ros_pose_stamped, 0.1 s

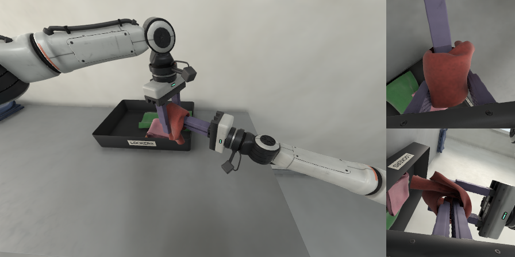R 479 86 245, 39 92 0, -12 5 99, 5. L 489 116 212, 0 -1 -100, -92 40 -1, 55. Base. Head 6 43. Camera 153 8 514, 73 7 -68, 10 -100 0
right_pose: {position: {x: 0.4792, y: 0.0855, z: 0.2450}, orientation: {x: 0.095, y: 0.701, z: 0.682, w: 0.187}}
right_gripper: {position: 0.0048}
left_pose: {position: {x: 0.4892, y: 0.1158, z: 0.2122}, orientation: {x: 0.549, y: -0.836, z: 0.003, w: 0.000}}
left_gripper: {position: 0.0548}
base: {forward: 0.0000, left: 0.0000, turn_left: 0.000}
head: {pan: 0.099, tilt: 0.750}

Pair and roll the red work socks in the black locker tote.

right_pose: {position: {x: 0.4793, y: 0.0855, z: 0.2451}, orientation: {x: 0.095, y: 0.701, z: 0.682, w: 0.187}}
right_gripper: {position: 0.0066}
left_pose: {position: {x: 0.4897, y: 0.1159, z: 0.2122}, orientation: {x: 0.549, y: -0.836, z: 0.004, w: -0.001}}
left_gripper: {position: 0.0497}
head: {pan: 0.101, tilt: 0.749}
